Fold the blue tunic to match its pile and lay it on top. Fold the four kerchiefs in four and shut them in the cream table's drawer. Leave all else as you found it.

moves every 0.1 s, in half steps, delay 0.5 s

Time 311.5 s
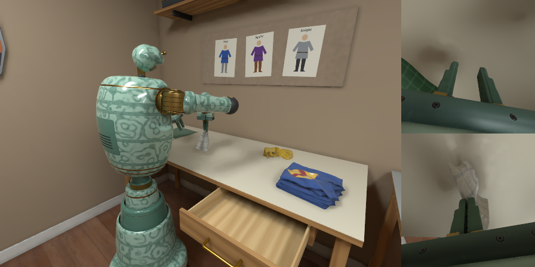C517 R506594566500600500590500457002e536541501 L462601607534593515463528411034e380585598

hold
R506498483502502502500
R515500464
R524500443503504505500
R528502427505506507500e532512416
R531502422503506506500e527516409
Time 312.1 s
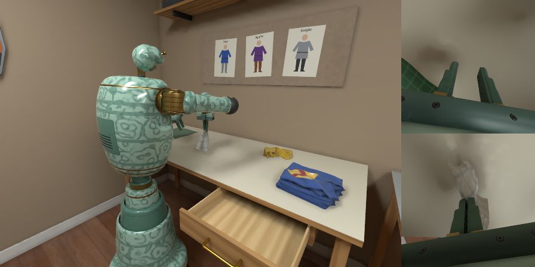C517 R506594566500600500590500457002e536541501 L462601607534593515463528411034e380585598

R533500420503504506500e521508406
R533500422503504506500
R533502422503506505500
R533502422503506505500
R531502422503506506500
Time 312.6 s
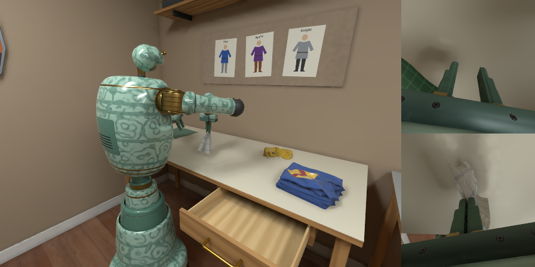C517 R511595555497600503589504454002e541542487 L462601607534593515463528411034e380585598

R531502422503506506500
R531500422503506506500
R527500421503504506500
R523502420503506506500
R516504417503506506500
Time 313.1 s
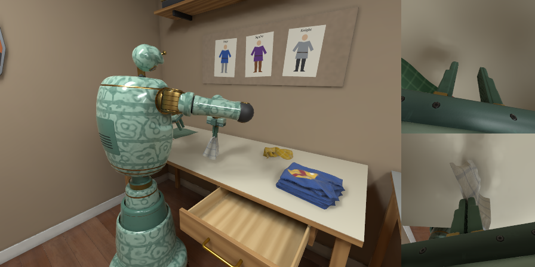C517 R521595531492599508586511450002e545542455 L462601607534593515463528411034e380585598

R509502419505506507500
R503502418505506509500
R500504415505506509500
R496504415505506509500
R496502415505506509500
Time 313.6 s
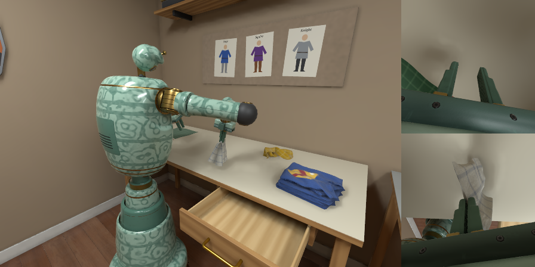C517 R528596512487598512582518446002e540539433 L462601607534593515463528411034e380585598

R496502415505506509500
R496504417505508511500e435468448
R493504418505508511500
R491506418503506508500
R485510419503504506500
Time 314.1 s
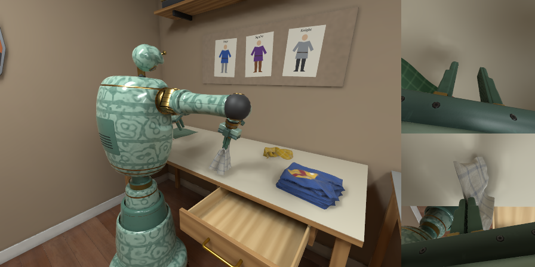C517 R529597486480596518577527443002e522525406 L462601607534593515463528411034e380585598

R479514422503502506500e439484471
R472518423501502504500e441490476
R468520427502500502500e441490478
R462522428502500502500e442492482
R459524432e444494484
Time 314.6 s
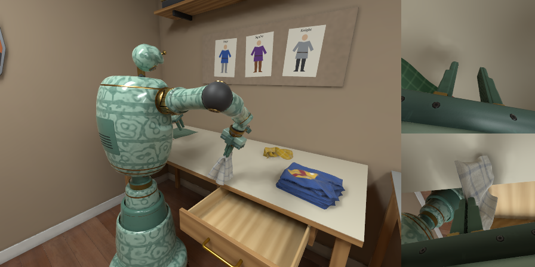C517 R527599463473593524571536439002e504516394 L462601607534593515463528411034e380585598

R465520445500500502500
R477514460
R489508478500500502500
hold
hold
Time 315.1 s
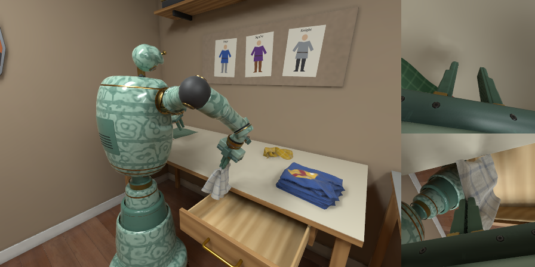C517 R519604443470591527569540439002e487514388 L462601607534593515463528411034e380585598

hold
hold
hold
hold
hold
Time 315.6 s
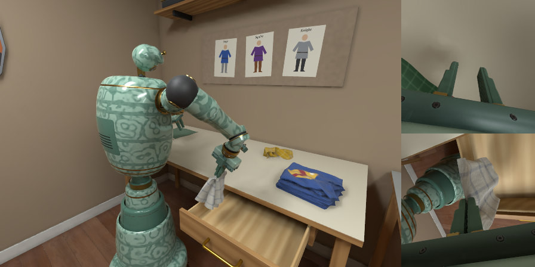C517 R514607436469591528568541440002e484514388 L462601607534593515463528411034e380585598

hold
hold
hold
hold
hold
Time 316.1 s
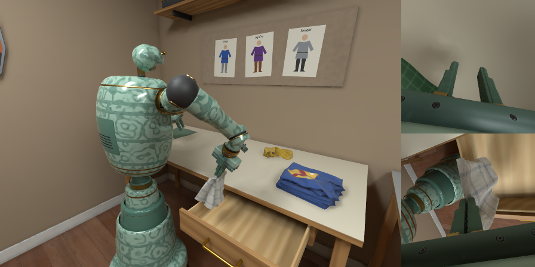C517 R514607436469591527568541440002e484514388 L462601607534593515463528411034e380585598

hold
hold
hold
hold
hold
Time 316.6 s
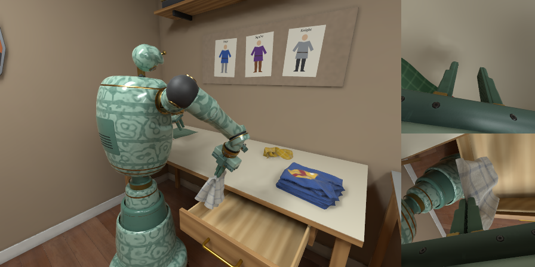C517 R514607436469591527568541440002e484514388 L462601607534593515463528411034e380585598

hold
hold
hold
Re489516494
Re477534489
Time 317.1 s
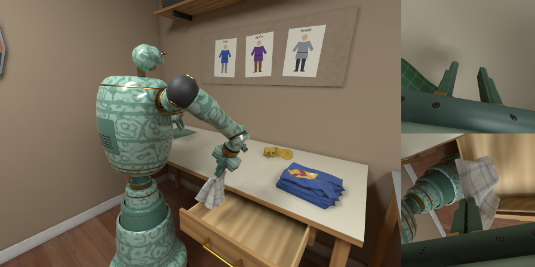C517 R514607436469591527568541440002e484514388 L462601607534593515463528411034e380585598

Re475542488
Re475544490
R500502500e481540493
R498512500e490528497
R494526499500498500500e500518498
R492540501e504522499
R492550499e510528501
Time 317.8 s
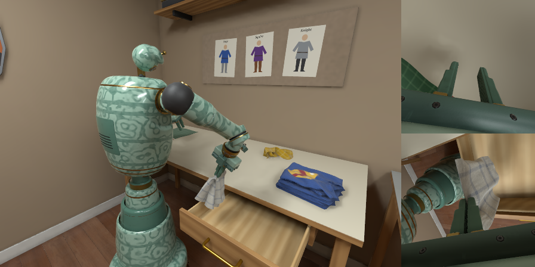C517 R514607436469591528568541439002e480520386 L462600607534593515463528411034e380585598

R492552499498500500500e512524502
R492550497e516516502
R497552495
R501550492
R508548489502500500500
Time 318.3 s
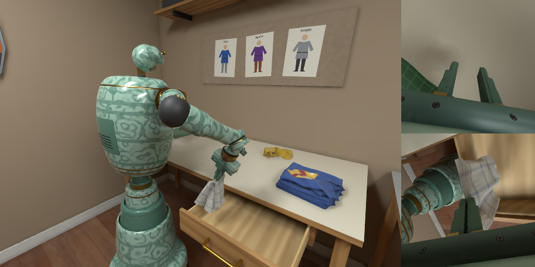C517 R513614436469591527569541440002e479530385 L462601607534593515463528411034e380585598

R512548484
R517546482502500502500e517532506
R521542481503500505500e521536509
R523538477505500505500e523530509
R525538477503500505500e524530514
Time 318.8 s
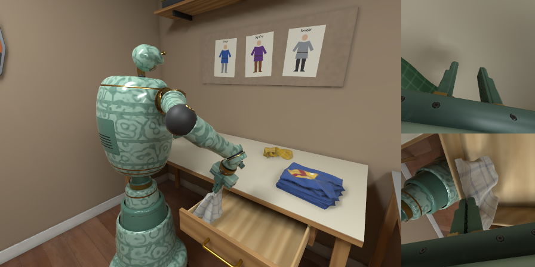C517 R513629435469591527569541440002e484536386 L462601607534593515463528411034e380585598

R528536476503500505500e514548514
R528536474503500505500e484578516
R526536475505500505500e472600524
R528534476505500507500e485594534
R528534474505500507500e505578539
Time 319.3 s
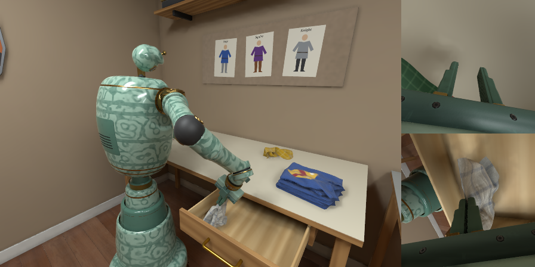C517 R518641429465589531567546442002e490545389 L462601607534593515463528411034e380585598

R530532472505500507500e518568543
R532530472505500507500e530558549
R530526472505500507500e539546550
R523518477e537530540
R516510484502500502500e529516526
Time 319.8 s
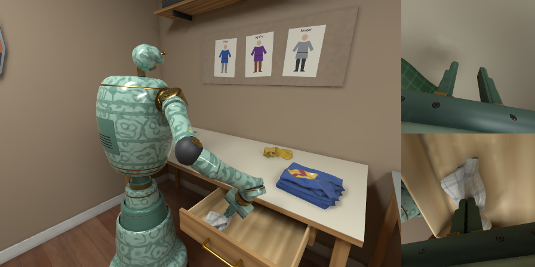C517 R525650423460585535564553444002e487563394 L462600607534593515463528411034e380585598

R509504491e514506514
hold
R500498498498500500500
hold
R498494500
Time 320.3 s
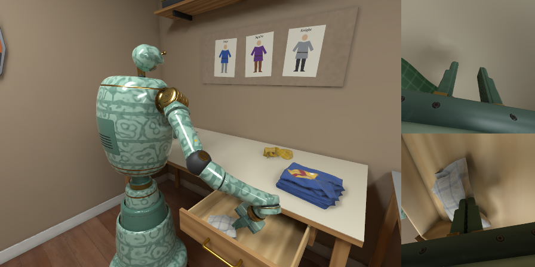C517 R533658417455580540560560447002e496578407 L462601607534593515463528411034e380585598

R493478505497500495500
R488456512493500491500
R479434517490500488500
R475418523488502488500e431452448
R472414526491502491500e442444453
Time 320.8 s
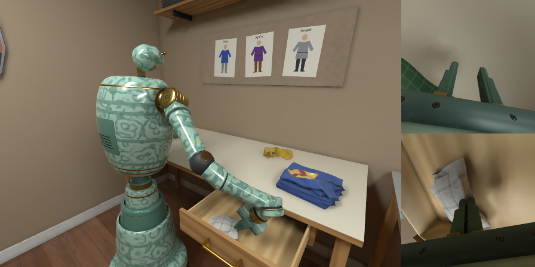C517 R534659415455580540560560448002e498579408 L462601607534593515463528411034e380585598

R470414530493500491500e462422452
R467414534495500493500e478402455
R469414534497500495500e491392462
R473414535497500495500e498390471 Le502500500
R477414535497500495500e499396482
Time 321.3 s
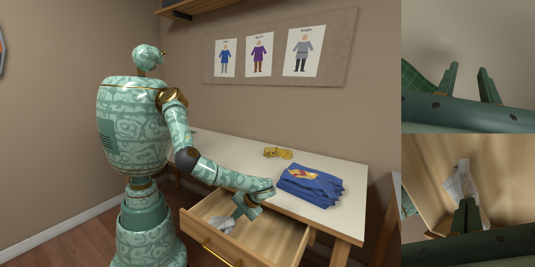C517 R529642420463587532565549442002e481567394 L462600607534593515463528411034e380585598

R483412538497500495500e499420492
R490416541e499446496
R499424548500500498500e514462502
R510438558498500498500e532470504
R518456571498500498500e553484509
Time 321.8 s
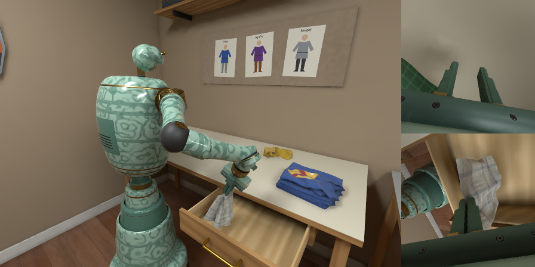C517 R521619428469592526569540439002e478538385 L462601607534593515463528411034e380585598

R525470582498502498500e569494514
R526480586e583498524
R524488590498500498500e589504531
R519490594499500496500e589506539
R511492594497500494500e585506542
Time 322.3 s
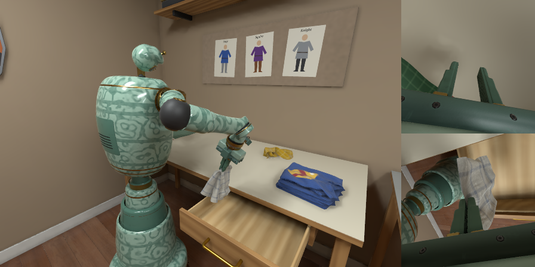C517 R521599442473593523570536438002e484528386 L462601607534593515463528411034e380585597

R501494595497500494500e586506552
R497496596497500495500e586510561
R495496596497500495500
R495496596497500494500
R495498596497500494500
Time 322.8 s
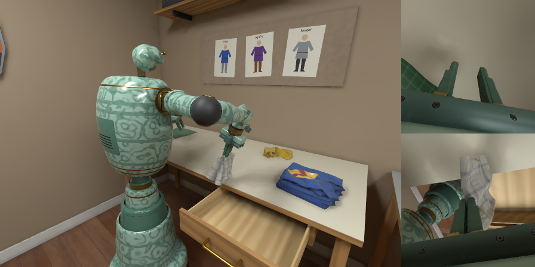C517 R527594467475595521571533437002e508529395 L462601607534593515463528411034e380585597

R495498596497500494500
R493498594497500495500
R489498595497500495500
R483498593497500495500
R473498591499500496500
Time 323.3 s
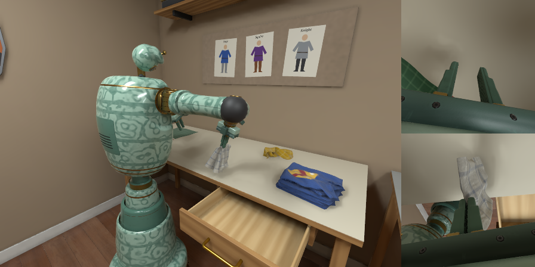C517 R526594493480597517572526436002e531531416 L462601607534593515463528411034e380585597

R463500588
R457502587e516498599
R454504584
R452504582
R450504582
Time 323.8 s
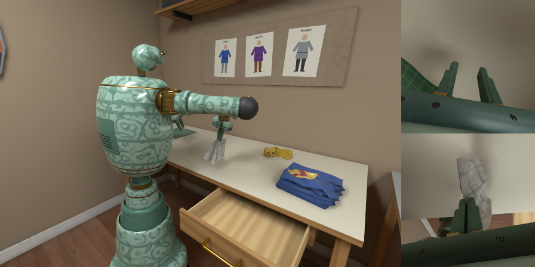C517 R523594517483598513573521435002e543534439 L462601607534593515463528411034e380585597

R452504582
R452506582
R455510576
R460520567506500503500
R468528552509500507500
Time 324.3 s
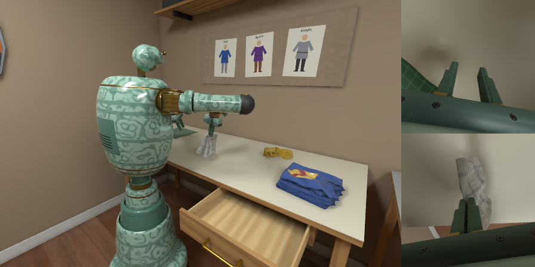C517 R511594541484598513574520435002e546534467 L462601607534593515463528411034e380585598

R486534528510500512500
R499534508511500510500
R502520498507502505500
hold
R500500498
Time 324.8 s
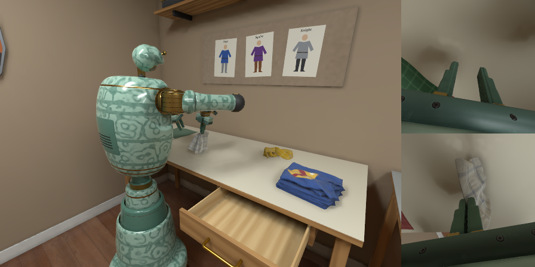C517 R497598564483597514573523436002e540538493 L462601607534593515463528411034e380585598

hold
hold
hold
R500500498
hold
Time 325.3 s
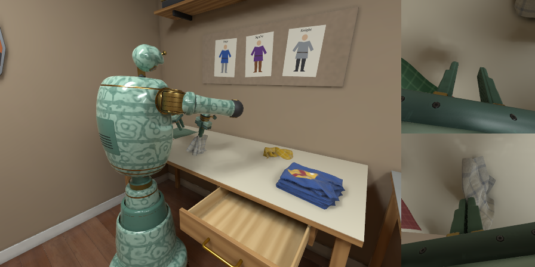C517 R496603567477595520571530437002e540543491 L462601607534593515463528411034e380585598

hold
R500500498
R507508493502498502500
R512516488505498505500
R521526483507500507500
R525534477509500509500
R528538476510500512500
R528540474510500512500
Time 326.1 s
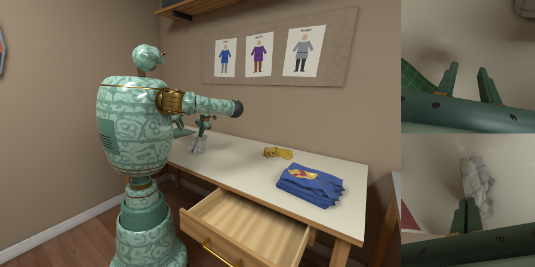C517 R496604566477595520571531437002e540544490 L462601607534593515463528411034e380585598

R528538474509500509500
R528536474509500509500
R530534474509500511500
R532534472509500511500
R532532472509500509500
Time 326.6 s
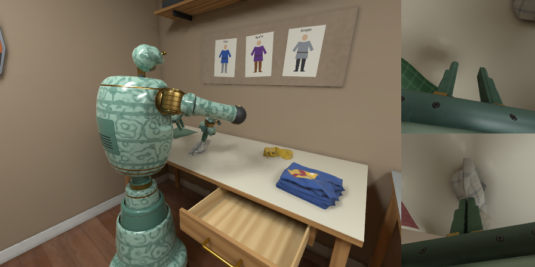C517 R502612561470592526569540440002e542551479 L462601607534593515463528411034e380585598

R532530470511500510500
R533528468509500509500
R533524468507500507500
R528516474505500507500
R521510481503500505500
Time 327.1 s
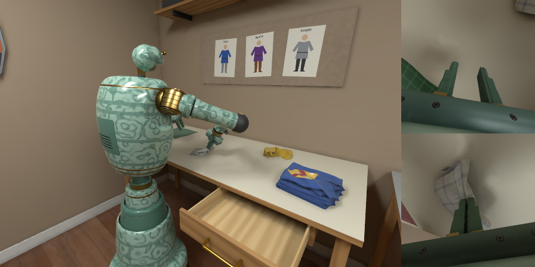C517 R511622554461586533565552444002e542557466 L462601607534593515463528411034e380585598

R512506490
hold
hold
hold
hold
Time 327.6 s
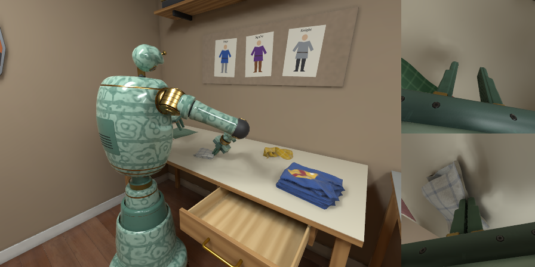C517 R520629546454579540560561448002e540561456 L462601607534593515463528411034e380585598

hold
R498498502
hold
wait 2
R498488502497500495500
R493476505493502491500
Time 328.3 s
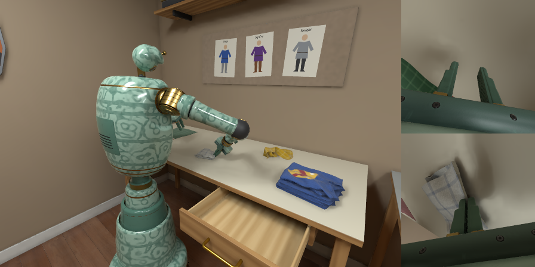C517 R521630545454579540560561448002e540561456 L462601607534593515463528411034e380585598

R491464509488502484500
R486454510483500479500
R486448510481500479500
R491448509481500479500
R495446507481500479500
R497446506481500477500
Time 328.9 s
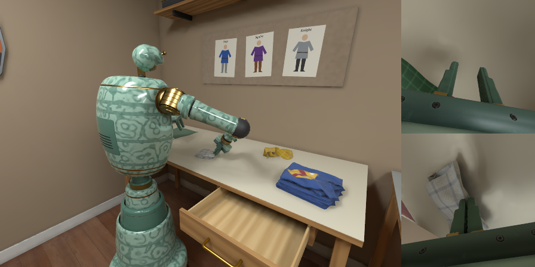C517 R520627546456581538561558446002e541559456 L462601607534593515463528411034e380585598

R499446504481500477500
R500444502479500479500
R500442502479500479500
R502446502481500479500
R502456502486500484500
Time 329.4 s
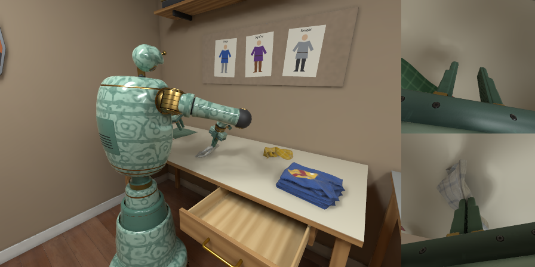C517 R517614548474594523570535438002e544549465 L462601607534593515463528411034e380585598

R500468500490500488500
R500482500
hold
R500500498498500500500
R498500498
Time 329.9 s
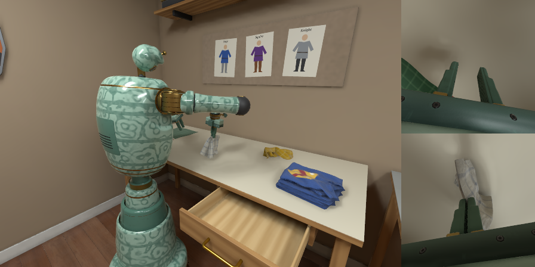C517 R518599549495600506575508434002e544536478 L462601607534593515463528411034e380585598

R498498500
hold
hold
hold
hold
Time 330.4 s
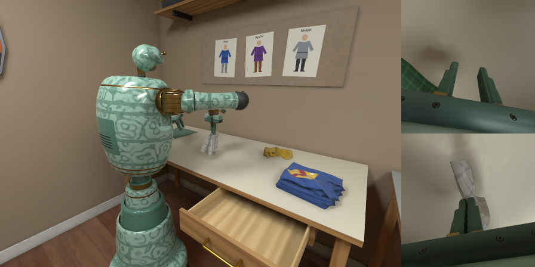C517 R518595549500600500575500434002e544532482 L462601607534593515463528411034e380585598

hold
hold
hold
hold
hold
